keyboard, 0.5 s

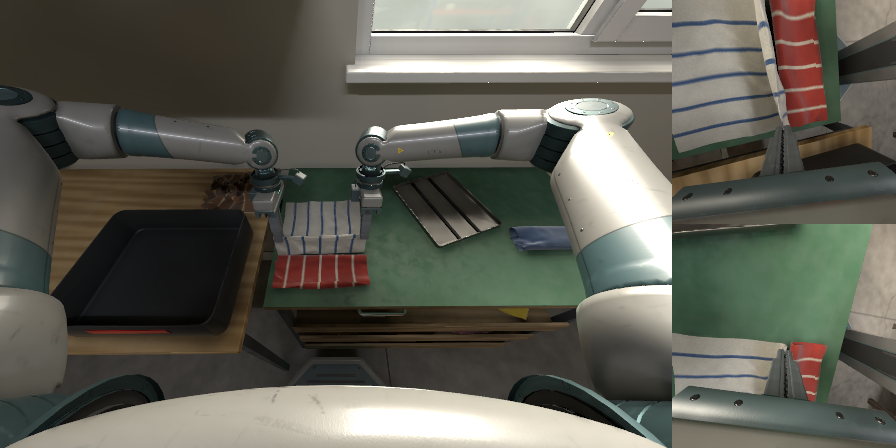R 83 539 380, 0 97 -23, 0 -23 -97, 2. L -166 541 371, 0 97 -23, 1 -23 -97, 2. Base. Head 0 52. Camera 620, 0 79 61, 100 0 0

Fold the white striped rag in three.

R> f35 w33 k1 x2 L> a1 f35 w31 k2 x2
